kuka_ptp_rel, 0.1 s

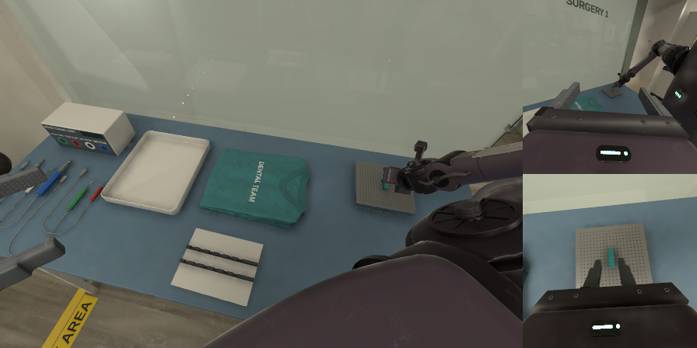R joints 40 101 -99 96 -2 -21 -54, 315 -664 955, 42 -43 -80, -71 -71 0, 31. L joints 9 44 17 135 -66 34 -108, 363 87 1370, 8 -99 -7, -99 -9 7, 110. Torso joints 904. Base. Camera 117 -42 1609, 53 -33 -78, -53 -85 0

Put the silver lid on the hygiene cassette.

R: PTP_REL {A1 -0.31, A2 3.36, A3 0.67, A4 5.20, A5 -0.38, A6 -1.89, A7 -0.29}
R: GRIP(50.5)
L: PTP_REL {A1 0.01, A2 0.01, A3 -0.05, A4 -0.03, A5 0.01, A6 -0.01, A7 -0.03}
